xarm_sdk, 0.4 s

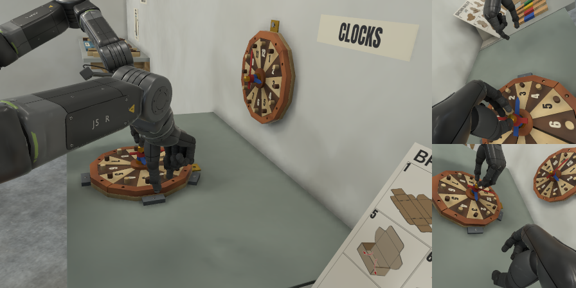R 414 -259 124, 0 0 -100, 64 77 0, 23, tips 15 20 125, 15 73 125, 7 43 74, -10 40 66, -21 39 60. L 416 0 101, 0 0 -100, -50 87 0, 9, tips 15 -35 125, 24 -59 126, 6 -58 126, -10 -40 66, -21 -39 60. Base. Camera 274 -843 455, 36 85 -39, 93 -37 5
right.set_servo_cartesian([414.1, -259.1, 124.3, -180.0, 0.0, 140.3])
right.set_gripper_position(201)
right.move_thumb(15.0, 20.4, 124.5)
right.move_index(15.2, 73.1, 125.4)
right.move_middle(6.6, 43.1, 74.2)
right.move_ring(-9.6, 40.0, 65.7)
right.move_little(-21.2, 38.8, 59.7)
left.set_servo_cartesian([416.2, 0.1, 101.3, -179.9, 0.0, -150.3])
left.set_gripper_position(77)
left.move_thumb(15.2, -34.8, 124.7)
left.move_index(23.6, -58.7, 125.7)
left.move_middle(5.9, -58.2, 125.7)
left.move_ring(-9.7, -40.1, 66.1)
left.move_little(-21.0, -38.8, 59.8)
base.move(0.0, 0.0, 0.0)

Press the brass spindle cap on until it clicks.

right.set_servo_cartesian([414.1, -259.2, 124.2, -180.0, 0.1, 140.3])
right.set_gripper_position(202)
right.move_thumb(15.1, 20.6, 124.5)
right.move_index(15.3, 73.5, 125.4)
right.move_middle(6.6, 43.6, 73.4)
right.move_ring(-9.6, 40.2, 65.5)
right.move_little(-20.9, 38.7, 59.7)
left.set_servo_cartesian([416.5, 0.3, 97.6, -180.0, 0.0, -150.2])
left.set_gripper_position(0)
left.move_thumb(16.1, -46.3, 120.8)
left.move_index(22.8, -52.4, 123.5)
left.move_middle(5.9, -52.7, 122.5)
left.move_ring(-9.7, -40.1, 63.8)
left.move_little(-21.1, -38.9, 58.0)
